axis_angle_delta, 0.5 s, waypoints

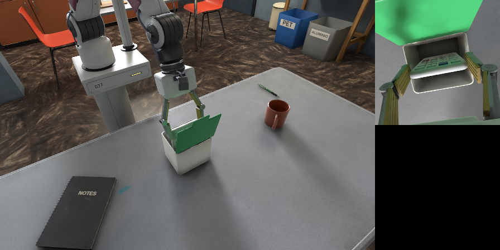R 625 116 885, 27 0 -96, 0 -100 0, 99. Camera 1040 -100 1335, -64 34 -69, 51 86 -5

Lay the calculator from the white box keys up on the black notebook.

position: -2.5 -0.7 9.7; rotation: -0.07 -0.99 -0.09 10.8; gripper: 8.9
